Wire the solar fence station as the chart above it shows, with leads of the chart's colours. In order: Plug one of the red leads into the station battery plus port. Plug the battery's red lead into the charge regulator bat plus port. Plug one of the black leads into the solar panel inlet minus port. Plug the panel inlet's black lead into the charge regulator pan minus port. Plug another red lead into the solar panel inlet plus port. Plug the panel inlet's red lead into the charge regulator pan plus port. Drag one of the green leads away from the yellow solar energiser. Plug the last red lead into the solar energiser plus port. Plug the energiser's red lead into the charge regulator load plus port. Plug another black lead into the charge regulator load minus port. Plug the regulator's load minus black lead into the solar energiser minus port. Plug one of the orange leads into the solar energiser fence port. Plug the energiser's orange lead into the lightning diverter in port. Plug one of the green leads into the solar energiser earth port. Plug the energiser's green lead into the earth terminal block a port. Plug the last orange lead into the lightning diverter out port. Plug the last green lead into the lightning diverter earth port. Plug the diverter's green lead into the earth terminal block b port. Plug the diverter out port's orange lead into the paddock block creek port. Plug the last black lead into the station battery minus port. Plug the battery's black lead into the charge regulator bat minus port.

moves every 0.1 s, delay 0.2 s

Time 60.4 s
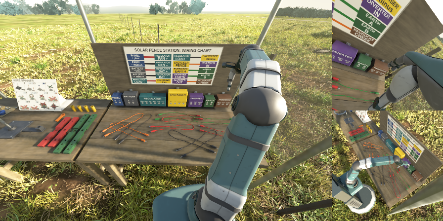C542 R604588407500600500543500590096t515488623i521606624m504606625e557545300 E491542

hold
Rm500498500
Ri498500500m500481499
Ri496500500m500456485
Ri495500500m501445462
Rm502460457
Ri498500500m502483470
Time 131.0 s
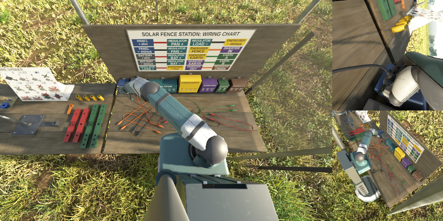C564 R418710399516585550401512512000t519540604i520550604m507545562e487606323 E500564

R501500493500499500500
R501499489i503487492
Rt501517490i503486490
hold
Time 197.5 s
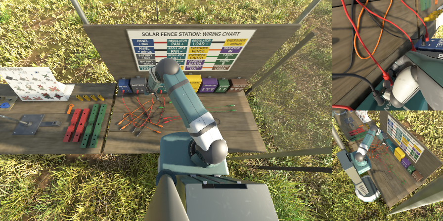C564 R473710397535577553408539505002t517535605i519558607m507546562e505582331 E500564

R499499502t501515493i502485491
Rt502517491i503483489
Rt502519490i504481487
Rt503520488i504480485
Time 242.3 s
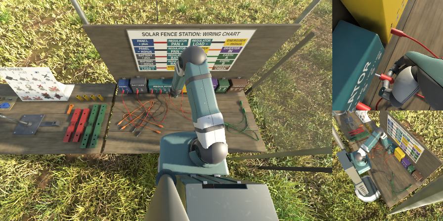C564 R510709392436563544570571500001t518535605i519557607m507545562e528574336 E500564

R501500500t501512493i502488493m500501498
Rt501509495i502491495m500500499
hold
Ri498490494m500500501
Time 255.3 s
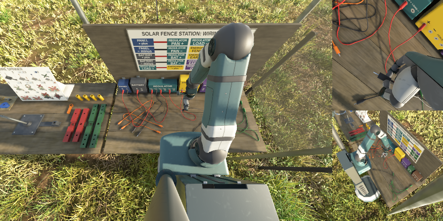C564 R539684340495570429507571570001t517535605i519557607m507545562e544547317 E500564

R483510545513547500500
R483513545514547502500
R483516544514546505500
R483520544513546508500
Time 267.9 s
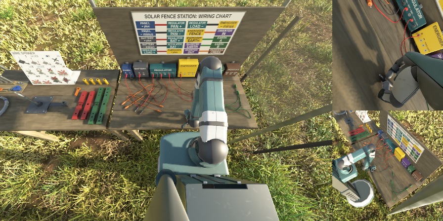C564 R552725342523597507477499597004t517532605i518558607m507544566e553591345 E500564

R503500509505534524500t500500501
R504501508509533524500m500500502
R505501507512533524500
R505501505513529522500
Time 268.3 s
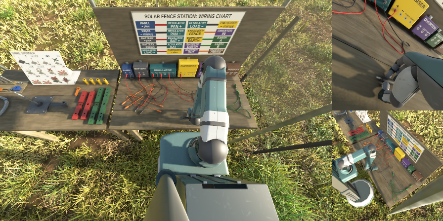C564 R551726346486599505532500595005t517531606i518559607m507544570e556591345 E500564

R505501504513522518500m499500501
R504501502510514512500
R502501501505507506500m500500501
R501500500
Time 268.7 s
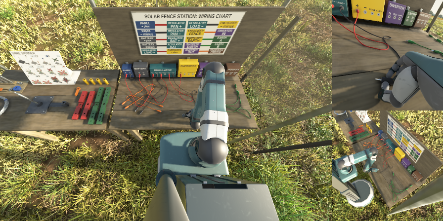C564 R552725350464587532567500574005t517531607i518559607m507544571e560601346 E500564

hold
hold
Rt500503498i500498499
Rt501507497i501494498m500500498
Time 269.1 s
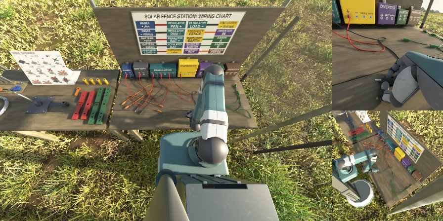C564 R552725350462584539571501570005t517531607i518559607m507543572e560604346 E500564

Rt501510495i502491496m500500497
Rt501510495i502490495m500500497
R500497500t501511495i502489494m500500497
R500492500m500500497
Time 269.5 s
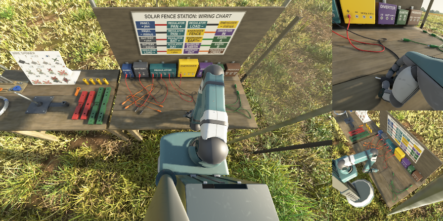C564 R552725350462584539571501570002t518533606i519558607m507543570e560604346 E500564

R501482508502500500500t501511495m500500497
R503470523503501500500i502488493m500500497
R505463538504502502500
R505463547503503504500t501512494m500501498
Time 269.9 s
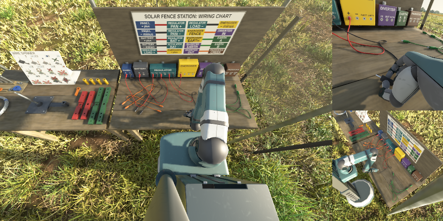C564 R552722352462584539571500570001t518534606i519557608m507544567e560600346 E500564

R504467553501505507500m500501498
R502472557499507510500t501513493
R501478559496509512500t501515492i503485491m500501499
R500483561494510514500t502517490i504483489
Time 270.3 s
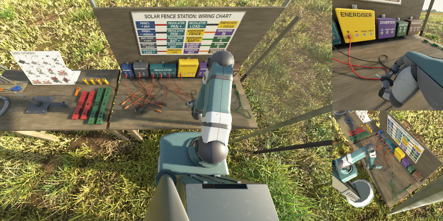C564 R554709367460580544574500568002t518534606i518557608m507544564e559580340 E500564

R499486563491512515500t502519488i504481487
R498489563489514516500t503521486i505480485
R497492560488515516500t503523485i505479484
R496495558487516516500
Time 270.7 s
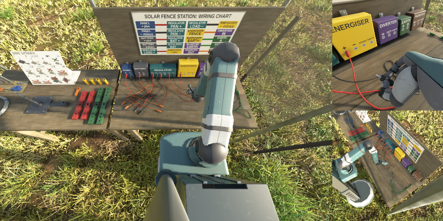C564 R554699396450574545581522555002t518534606i518557608m507545563e555570336 E500564

R495499554486517514500
R494502549486517513500
R494507543487516510500
R494514538489514508500
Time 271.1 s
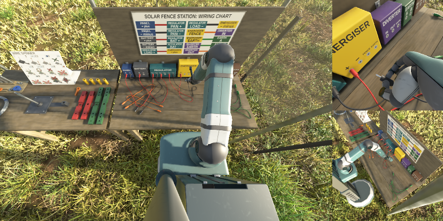C564 R551697421444570544583548529002t518535606i518557608m507545563e553574338 E500564

R496521530492511506500
R497526522495507503500
R499522513497503501500
R500511505
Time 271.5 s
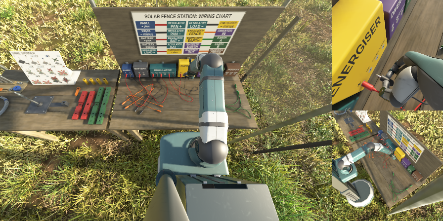C564 R549702436443570544579562503002t518535606i518557608m507545563e551589344 E500564

hold
R500499500501500500500
R500500500
hold
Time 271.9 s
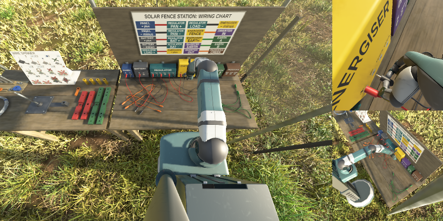C564 R548708440444570543578563499002t518535606i518557608m507545563e551597346 E500564

R501501500
R502502502501499499500
R503503504501498499500
R502502506
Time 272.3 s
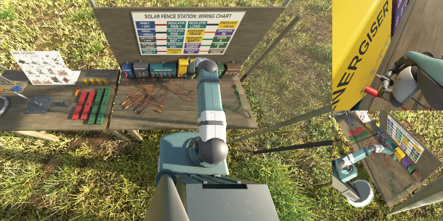C564 R548708440444570544578563500002t518535606i518557608m507545563e551597346 E500564

R501499507
R501498507
R501499505
hold
